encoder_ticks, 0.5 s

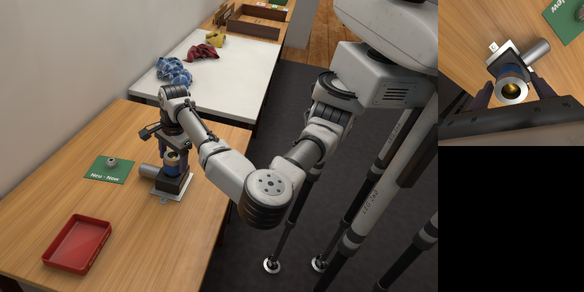R joints -52 89 86 120 -91 -94 -109, 658 -56 100, 0 0 -100, 66 -75 1, 78. Torso joints 622. Base. Camera 661 617 718, -16 -76 -63, -99 12 10
1453,3056,3025,3414,1016,978,807,78,622,0,0,2048

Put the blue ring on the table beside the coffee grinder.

1452,3054,3026,3414,1017,979,809,40,623,0,0,2048
